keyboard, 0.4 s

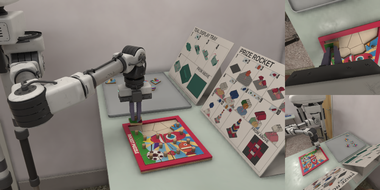R -36 465 859, 0 100 0, 97 0 22, 11. Base. Camera 526, -1 41 91, 100 2 0

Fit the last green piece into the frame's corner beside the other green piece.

> f3 s1 q1 x11
